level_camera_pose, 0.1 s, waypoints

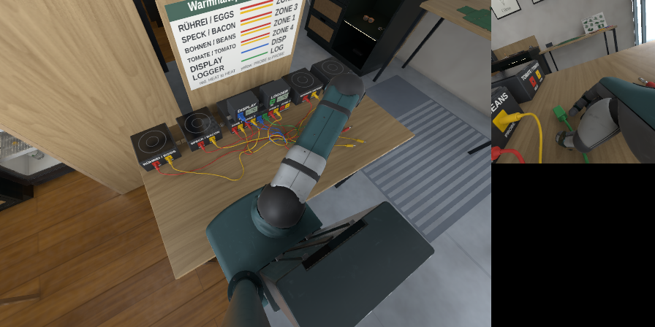R 428 768 728, -13 50 86, 99 0 15, 19, tips 16 23 124, 15 70 125, 6 44 74. Base. Head -31 62. Camera 1579, 0 88 47, 100 0 0
R607692432487550586599500515019t500500500i500500500m500500500 B500500500 E500500

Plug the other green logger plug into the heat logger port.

R610692435486550585599500516014t500505499i501496499m500500499
